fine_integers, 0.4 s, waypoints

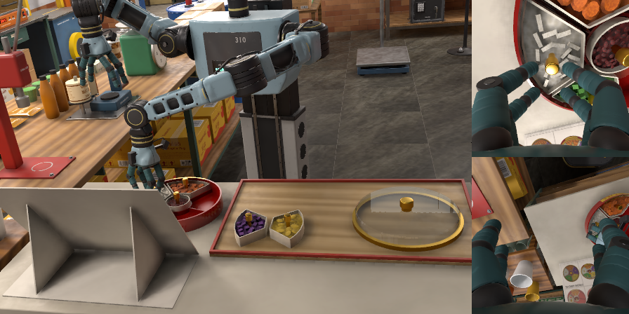R 351 -320 330, 0 0 -100, 0 100 0, 112, tips 19 -66 131, 19 66 131, -19 66 131, -19 -66 131. L 482 -123 60, 12 -2 -99, 22 98 0, 27, tips 18 21 131, 19 -22 131, -19 -21 131, -19 21 131. Base. Camera 1523 803 751, -78 -47 -42, -46 88 -12
35115,-32033,33040,1,-31395,-27,11170,1859,-6584,13116,1857,6569,13122,-1857,6569,13121,-1857,-6569,13122,48250,-12265,5989,3294,30034,-158,2682,1828,2141,13110,1857,-2160,13113,-1857,-2119,13075,-1857,2123,13086,0,0,0

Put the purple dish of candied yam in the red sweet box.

35107,-32012,33049,1,-31406,-12,11170,1859,-6583,13116,1857,6567,13123,-1857,6567,13123,-1857,-6567,13123,48685,-8942,10652,4858,29857,-185,2722,1807,2162,13106,1857,-2204,13101,-1857,-2136,13070,-1857,2145,13081,1,0,-2
